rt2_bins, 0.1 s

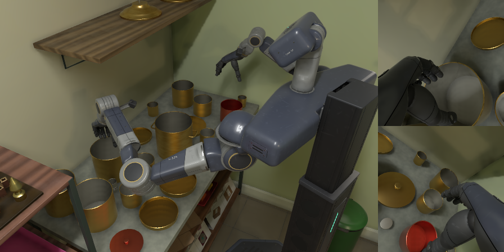R 539 -261 286, 0 0 -100, 97 24 0, 96, tips 15 -12 123, 21 106 124, 4 106 125, -13 107 122, -28 104 102. L 624 344 181, -8 1 -100, -99 15 8, 70, tips 15 -4 125, 21 -89 125, 4 -90 125, -12 -90 122, -27 -91 108. Base. Camera -352 776 970, 61 -54 -58, -67 -74 -1

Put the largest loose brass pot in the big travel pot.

0 128 128 128 128 128 128 0 128 128 128 128 128 128 128 128 128 128 128 128 128 128 128 128 129 121 128 128 130 68 128 128 128 128 128 128 128 128 128 128 128 128 128 128 128 128 128 128
